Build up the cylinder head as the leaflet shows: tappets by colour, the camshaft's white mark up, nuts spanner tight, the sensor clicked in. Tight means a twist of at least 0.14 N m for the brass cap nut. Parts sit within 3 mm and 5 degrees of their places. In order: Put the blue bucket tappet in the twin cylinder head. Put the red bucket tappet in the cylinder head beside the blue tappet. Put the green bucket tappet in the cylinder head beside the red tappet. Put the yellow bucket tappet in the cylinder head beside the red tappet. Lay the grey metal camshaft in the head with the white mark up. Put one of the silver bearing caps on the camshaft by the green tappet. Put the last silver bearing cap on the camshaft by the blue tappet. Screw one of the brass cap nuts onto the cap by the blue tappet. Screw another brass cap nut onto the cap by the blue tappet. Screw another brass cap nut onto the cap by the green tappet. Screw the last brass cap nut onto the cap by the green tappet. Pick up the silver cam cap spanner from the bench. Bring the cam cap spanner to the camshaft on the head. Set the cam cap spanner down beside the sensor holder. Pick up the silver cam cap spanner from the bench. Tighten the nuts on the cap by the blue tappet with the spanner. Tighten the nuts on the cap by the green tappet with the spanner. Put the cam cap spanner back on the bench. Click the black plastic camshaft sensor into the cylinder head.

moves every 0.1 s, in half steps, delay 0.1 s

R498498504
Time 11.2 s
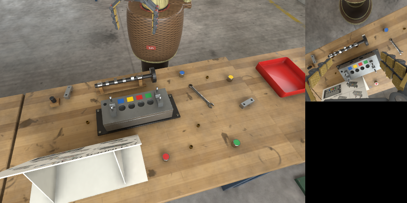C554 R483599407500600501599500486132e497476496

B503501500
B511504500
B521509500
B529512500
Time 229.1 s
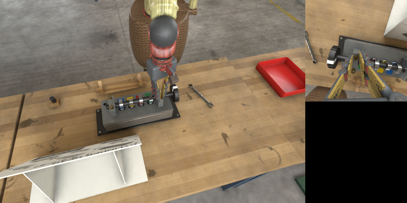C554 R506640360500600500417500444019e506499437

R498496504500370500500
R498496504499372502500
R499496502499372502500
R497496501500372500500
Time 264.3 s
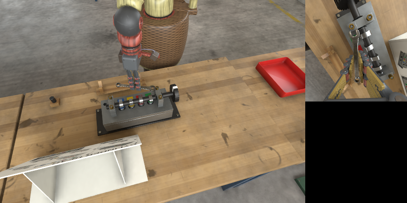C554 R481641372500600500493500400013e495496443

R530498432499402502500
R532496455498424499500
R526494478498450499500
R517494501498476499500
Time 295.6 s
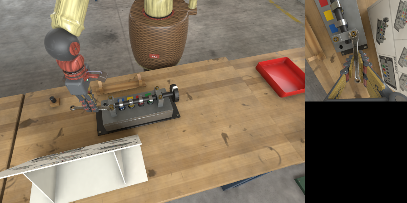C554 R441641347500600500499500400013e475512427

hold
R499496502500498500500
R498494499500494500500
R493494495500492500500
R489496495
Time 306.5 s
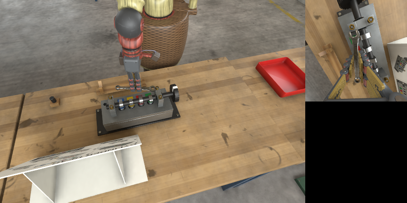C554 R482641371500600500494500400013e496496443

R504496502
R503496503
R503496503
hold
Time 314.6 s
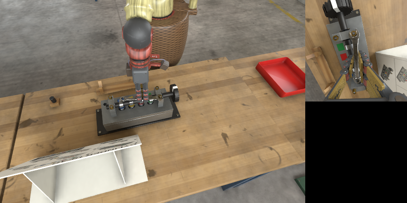C554 R489641359500600499501499400013e498500436

R498496525503534499500
R500496526501536498500
R503496525501536498500
R503494525503536499500
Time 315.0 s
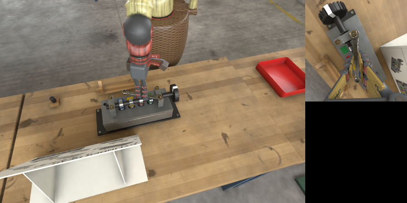C554 R489641363500600499477499403013e499498438

R504494521503530499500
R502494516503520499500
R500496511501512498500
hold
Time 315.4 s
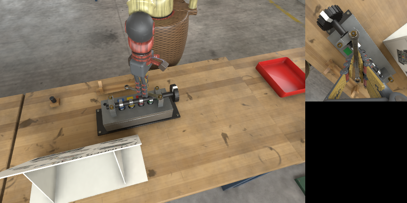C554 R490641366499600499460499409013e499497441

hold
hold
R497496501501496498500
R494496500501492498500
R490496498500490500500
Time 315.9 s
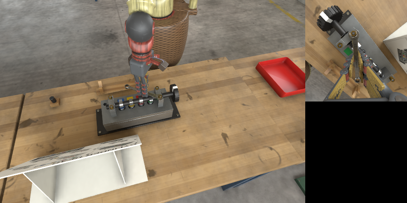C554 R490641366500600500460500408013e499497440

R485498500
R482496501500496500500
R480494502
R486482503
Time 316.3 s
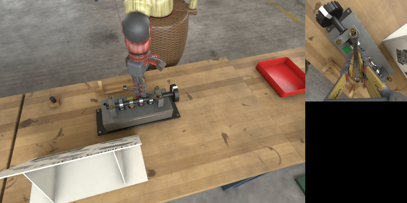C554 R487641366500600500463500407013e498498440

R495466507
R515440517499506502500
R538430533500510500500
R571436549500516500500
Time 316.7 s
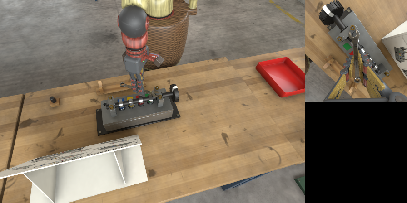C554 R487635367500600500463500407013e498494444

R597458562503518499500
R616480564503522499500
R624496556501522498500
R628512547501524498500
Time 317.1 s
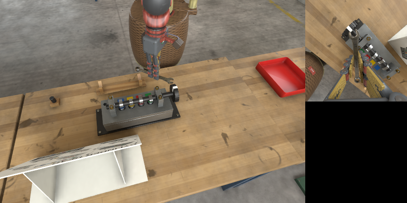C554 R504626378499600500451499413013e506487456

R629524539502524496500
R627536529502526496500
R624548519500526496500
R617564510499526497500
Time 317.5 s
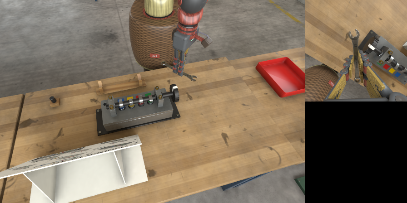C554 R530631385499600500437499422013e516487458

R609580504499524497500
R590598498499522497500
R571612495500522496500
R545616495500520496500
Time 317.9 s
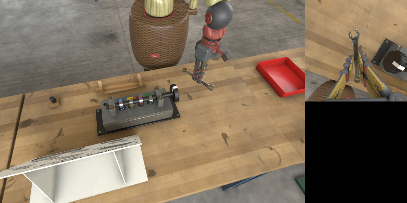C554 R552646386498600500425499434013e528496448

R525608497499516497500
R508584501
R501558503
R499532502
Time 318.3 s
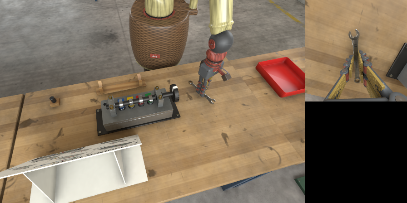C554 R559668385499600501418500442013e536509436

R499518502498502499500
hold
hold
hold
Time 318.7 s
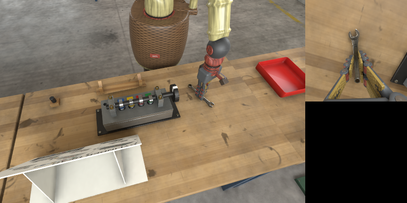C554 R559673385500600500418500443013e537513434

hold
R497498501
hold
R497500501
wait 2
R499500502498498499511
hold
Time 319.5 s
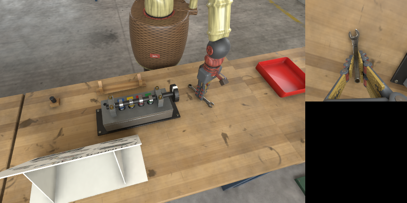C554 R559673385500600500418500443013e537513434

hold
hold
hold
hold
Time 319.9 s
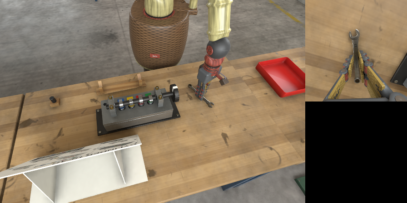C554 R559673385500600500418500443018e537513434

hold
hold
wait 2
R497486501500500500512
R494466504500498500500
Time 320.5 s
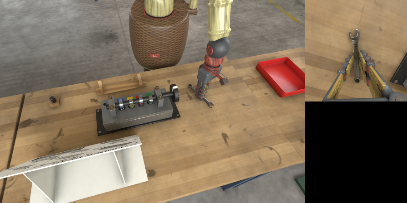C554 R559673385500600500418500443023e537513434

R485434511500484500500
R468412526500466500500
R438406539500450500500
R410416554500440500500
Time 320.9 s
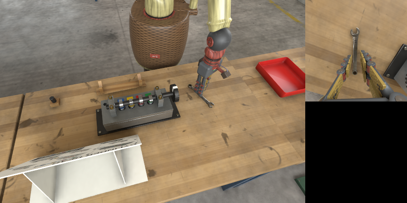C554 R556662387500600500425500434027e533505440

R394430557500434500500
R385444556502430501500
R379454551501426503500
R374460547501424503500
